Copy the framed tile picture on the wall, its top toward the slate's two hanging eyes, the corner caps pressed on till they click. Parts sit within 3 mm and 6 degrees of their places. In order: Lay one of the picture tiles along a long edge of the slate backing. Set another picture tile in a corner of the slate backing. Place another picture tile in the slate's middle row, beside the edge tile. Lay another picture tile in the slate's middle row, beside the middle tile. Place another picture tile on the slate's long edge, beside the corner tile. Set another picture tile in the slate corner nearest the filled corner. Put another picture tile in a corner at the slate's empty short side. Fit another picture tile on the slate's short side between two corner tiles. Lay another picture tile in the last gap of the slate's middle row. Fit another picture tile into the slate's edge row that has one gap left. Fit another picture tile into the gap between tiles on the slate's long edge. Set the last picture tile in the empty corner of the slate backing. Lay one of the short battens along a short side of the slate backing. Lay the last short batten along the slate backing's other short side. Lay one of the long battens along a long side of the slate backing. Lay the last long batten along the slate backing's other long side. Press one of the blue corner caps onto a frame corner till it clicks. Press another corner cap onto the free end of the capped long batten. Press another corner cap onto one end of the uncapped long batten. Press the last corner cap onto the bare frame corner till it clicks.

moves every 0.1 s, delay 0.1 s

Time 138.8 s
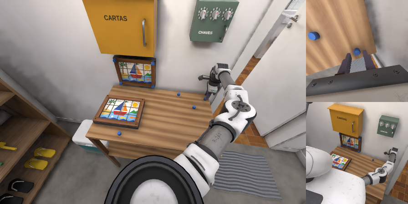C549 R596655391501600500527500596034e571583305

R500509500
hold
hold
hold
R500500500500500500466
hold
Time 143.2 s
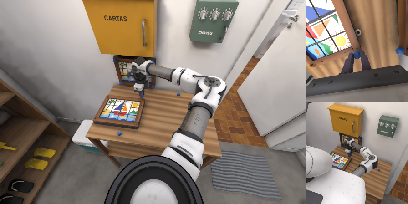C549 R483643383502600500527499596021e551573323

R500510500
R500508500
R500507500
R500507500
R500508500
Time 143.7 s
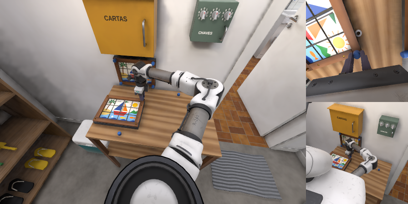C549 R483648383502600500527499596021e550575324

R501509500
R501510500
R501511500
R501514500
R501514500
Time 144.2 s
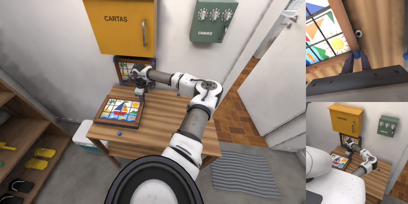C549 R483651383501600501527499596021e550577324

hold
hold
R501507500
R500500500
R500499500
hold
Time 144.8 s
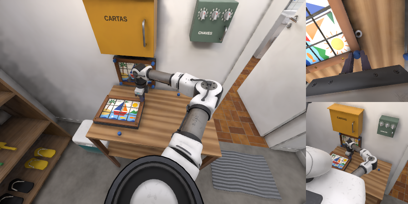C549 R483651383501600501527499596021e550576324

hold
hold
hold
R500499500499500500513
hold
hold
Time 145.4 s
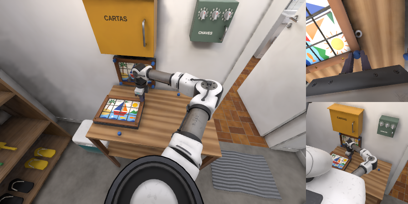C549 R483650383501600501527499596021e550576324

hold
hold
hold
R500498499
R500495499e502502499
R502491499500499500500
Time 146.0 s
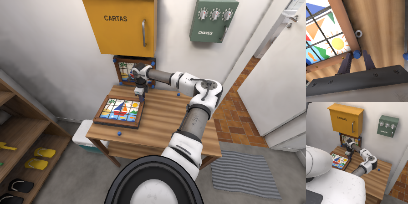C549 R483650383501600500527500596034e550576324

R505489498500497500500
R514489495500492500500
R525492490500484500500
R537495487500477500500
R546498488501472500500
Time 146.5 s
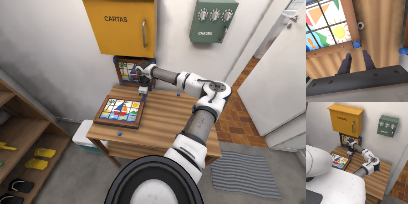C549 R490646380501600500511500599034e555575320

R551500493500470500500
R553500500500469500500
R555500510500469500500
R556500519500469500500
R557501529500469500500
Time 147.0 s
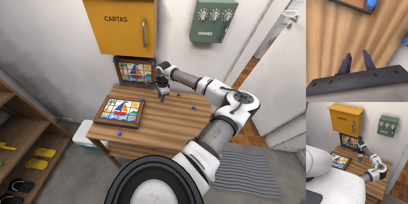C549 R514645379500600501464499593034e569574307

R557503537500469500500
R554507541501472499500
R547511540501475499500
R537513533501480499500
R525512524500486499500
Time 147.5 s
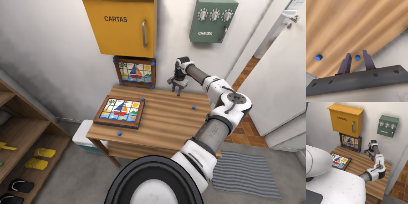C549 R543648398500600500421500562034e567578310

R514509514500492499500
R506505507
R503502503501499500500
hold
hold
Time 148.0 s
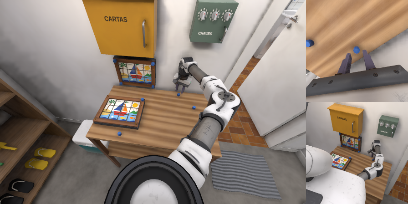C549 R549652403500600500416500553034e562581314

hold
hold
R500507500500500499500
R500514499500500498500
R500518499
R500517499
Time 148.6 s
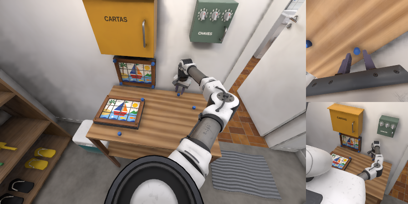C549 R549655403501600500415501553034e562582314

R500513500
R500508500
hold
hold
hold
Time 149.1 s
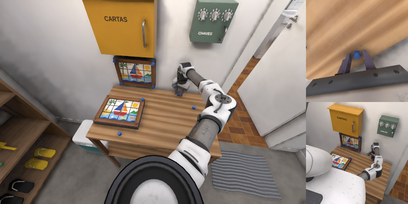C549 R549660403501600500415501553034e562585315

R500500500500500500466
hold
hold
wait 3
R500498500
R499495499
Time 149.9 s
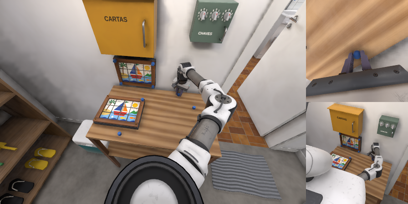C549 R549660403501600500415501553021e562585315

R492489495
R480484487
R463479477
R446476466499500500500
R433475461
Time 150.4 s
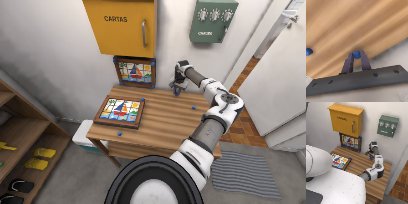C549 R541654398502600501416501554021e565580311

R428477460
R427481462e494491506
R427487466
R428493472
R429497478
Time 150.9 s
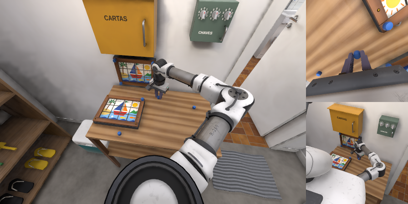C549 R510643381502600501416502554021e565573311

R430500485
R431500492
R432500499
R434500505
R435500512
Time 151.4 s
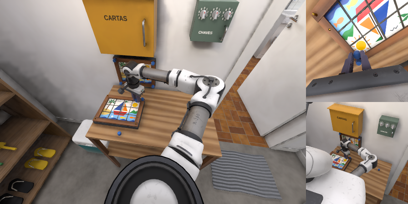C549 R471642373502600500416502554021e547572325

R436500518500499501500
R436500522
R438499526
R444499527
R452499526
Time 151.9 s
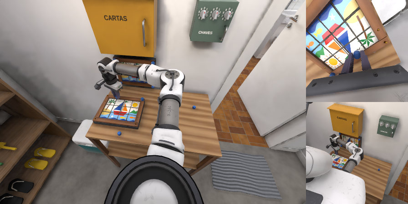C549 R442642380502600500415502553021e516574337

R463500521
R474500516
R486500510
R494500505
R498500502
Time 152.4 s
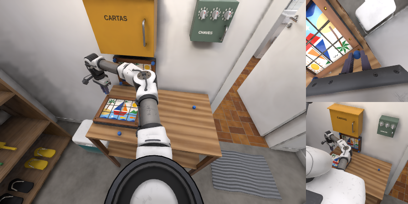C549 R421642391502600500415502553021e493576338

R500500501
hold
hold
hold
R500503501
R500506501
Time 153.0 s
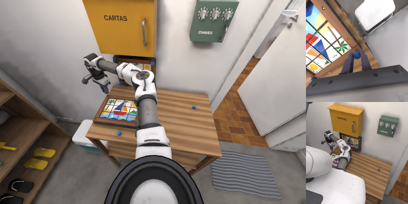C549 R421642391502600500415501553021e493576338

R501508501
R501508501
R500508501
R500508500
R500508500
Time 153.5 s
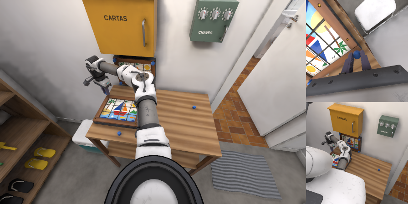C549 R421646392502600500415501553021e492578338

R500507500
R500507500
R500509500
R500513500
R500512500
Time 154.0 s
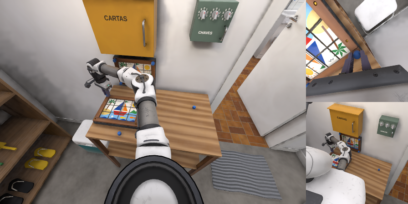C549 R421650392502600500415501553021e492580338

R501511500
R501514501
R501515501
hold
R501516501
R501516501499501499500
hold
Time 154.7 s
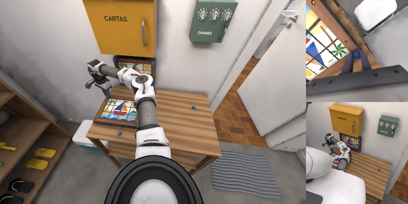C549 R420650393501600501415501553021e492581339

hold
R501507500
R500501500
R500499500
hold
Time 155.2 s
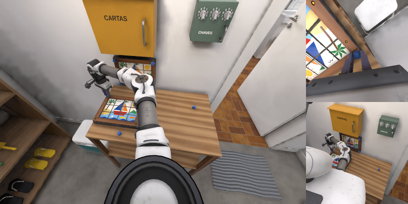C549 R421650392502600500415502553021e492580338

hold
hold
hold
R500499500500500500513
hold
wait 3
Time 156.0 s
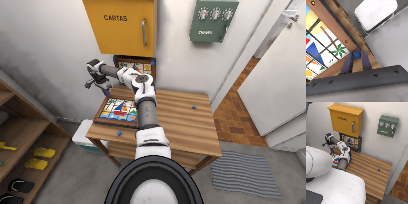C549 R421650392502600500415501553023e492580338

hold
R500499500
R500495500
R502491499500501500500
R507488498500505500500
R519489495500513500500
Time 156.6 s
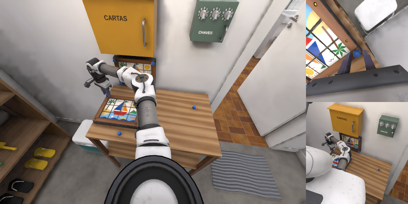C549 R421648392502600500415502553034e492579338

R535492490499524500500
R550496486499534500500
R560498483499542500500e566498494
R565500481499546500500
R567501482499548500500
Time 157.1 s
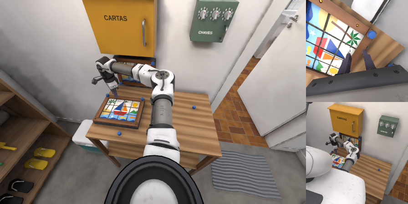C549 R440644386502600500448501586034e515576337

R568501483499548500500
R569501484499548500500
R568501485499548500500
R568501487499548500500
R568500489499547500500
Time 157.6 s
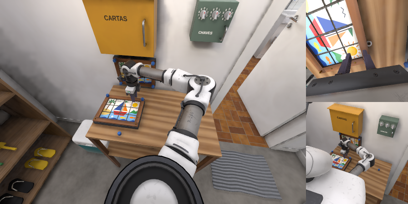C549 R474644378500600499530501596034e547574326

R569500490499547500500
R568500491500547500500
R568501493500547500500e537499461
R569500495499547500500e532499462
R569500496499548500500e527498464
